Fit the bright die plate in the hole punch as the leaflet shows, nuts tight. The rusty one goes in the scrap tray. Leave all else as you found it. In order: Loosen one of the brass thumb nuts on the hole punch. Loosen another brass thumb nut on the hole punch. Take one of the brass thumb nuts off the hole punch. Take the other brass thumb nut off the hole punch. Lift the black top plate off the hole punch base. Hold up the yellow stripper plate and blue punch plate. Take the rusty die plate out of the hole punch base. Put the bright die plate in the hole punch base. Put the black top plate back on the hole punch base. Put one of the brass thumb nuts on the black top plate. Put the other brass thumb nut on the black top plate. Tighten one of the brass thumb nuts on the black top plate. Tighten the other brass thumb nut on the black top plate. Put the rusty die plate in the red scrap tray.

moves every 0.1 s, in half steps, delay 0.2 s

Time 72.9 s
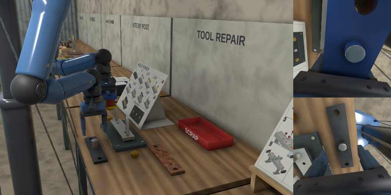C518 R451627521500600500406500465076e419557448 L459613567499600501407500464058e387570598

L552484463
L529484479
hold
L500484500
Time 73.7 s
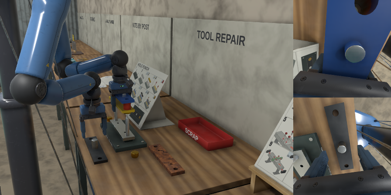C518 R450628521500600500406500465076e419557448 L476612555500600500407500464058e406571589

R500500500
R500500500
hold
hold
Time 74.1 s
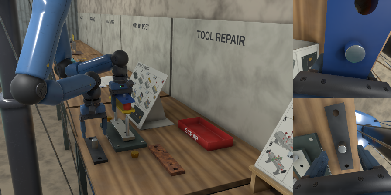C518 R451628521500600500406500465076e419557448 L476613555500600500407500464058e406571590

hold
R497516500500500500497 L497498500
R497536500500500500497 L497510500
R497556503 L497516500
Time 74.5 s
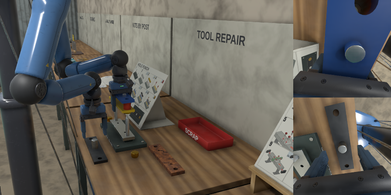C518 R451628521500600500406500465076e419557448 L476612555500600500407500464058e406571590

R497568503 L497518500
R498558501 L497524500
R498538501 L497530500
R498518501 L497536500
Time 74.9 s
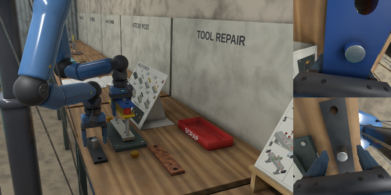C518 R450640521500600500406500465073e421559451 L476619555500600500407500464058e405571590

R499504498 L500542500
L500542500
L500534500
L499520498
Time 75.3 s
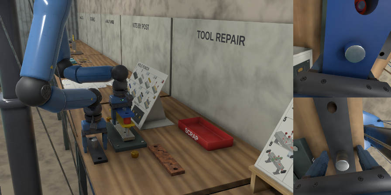C518 R450645521500600500406500465073e421560452 L476630556500600500407500464058e404571590

R499500498500500500460 L499508498
R499500498500500500460 L499496498
R497500500500500500460
hold
